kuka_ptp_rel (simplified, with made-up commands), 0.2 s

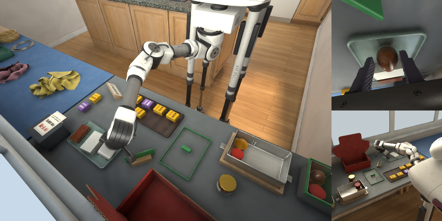R joints 25 108 -112 58 -95 93 -71, 923 -99 890, 10 -54 -84, 98 18 0, 45. Torso joints 531. Base. Camera 1029 302 1470, -51 -41 -75, -56 82 -7

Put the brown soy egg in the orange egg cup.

PTP_REL {A1 1.64, A2 -0.44, A3 2.45, A4 -0.71, A5 2.70, A6 -1.06, A7 -3.36}
